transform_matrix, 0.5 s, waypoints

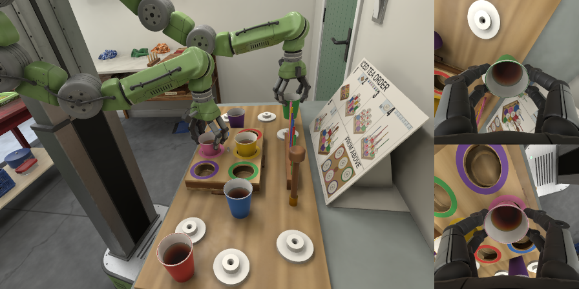R 404 45 98, 0 0 -100, -97 25 0, 57, tips 19 -37 147, 18 37 146, -18 34 146, -18 -35 146. L 626 332 126, 1 0 -100, 82 58 1, 54, tips 19 35 146, 18 -34 146, -18 -32 146, -18 33 146. Base. Camera 718 -547 524, -37 75 -55, 92 36 -12
right matrix: -0.254 -0.967 0.001 0.404 -0.967 0.254 0.002 0.045 -0.002 0.000 -1.000 0.098; gripper: 0.057; thumb: 0.019 -0.037 0.147; index: 0.018 0.037 0.146; middle: -0.018 0.034 0.146; ring: -0.018 -0.035 0.146
left matrix: -0.575 0.818 0.009 0.626 0.818 0.575 0.003 0.332 -0.002 0.009 -1.000 0.126; gripper: 0.054; thumb: 0.019 0.035 0.146; index: 0.018 -0.034 0.146; middle: -0.018 -0.032 0.146; ring: -0.018 0.033 0.146
base: 0.000 0.000 0.000

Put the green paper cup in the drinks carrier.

right matrix: -0.253 -0.967 0.002 0.403 -0.967 0.253 0.001 0.044 -0.002 -0.001 -1.000 0.100; gripper: 0.086; thumb: 0.019 -0.051 0.147; index: 0.018 0.051 0.146; middle: -0.018 0.054 0.146; ring: -0.018 -0.051 0.146
left matrix: -0.575 0.818 0.004 0.595 0.818 0.575 0.002 0.268 -0.001 0.004 -1.000 0.194; gripper: 0.039; thumb: 0.019 0.025 0.144; index: 0.018 -0.019 0.143; middle: -0.018 -0.018 0.144; ring: -0.018 0.018 0.143
